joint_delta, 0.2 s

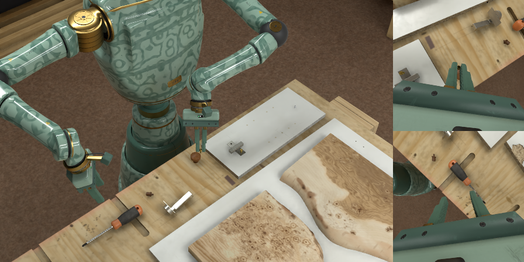R joints 85 92 -92 108 -105 79 -67, 380 -457 1039, 18 22 -96, 85 -53 3, 50. L joints 78 8 -102 105 -162 77 47, 405 -104 978, 41 -37 -83, -66 -75 1, 8. Torso joints 417. Base. Camera 1263 -820 2274, -52 43 -74, 64 76 -1

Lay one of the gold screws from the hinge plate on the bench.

R504546502543503473593500 L485439500437501427473493 B500500500
